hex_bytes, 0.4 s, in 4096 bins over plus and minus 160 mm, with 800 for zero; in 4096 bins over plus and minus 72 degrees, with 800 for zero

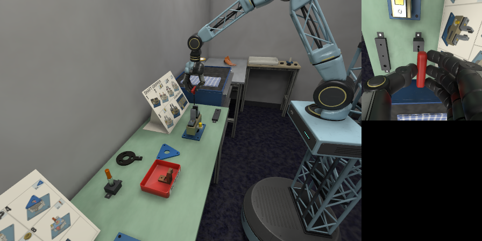R 66 429 1073, -4 100 8, -94 -7 34, 12, tips 0 -19 175, 30 17 178, 0 17 178, -30 17 178. Camera 1511, -2 53 85, 100 4 0

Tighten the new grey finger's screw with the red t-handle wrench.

8E67DF6F67EB8166BDFFF800800800800800800800800800800800800
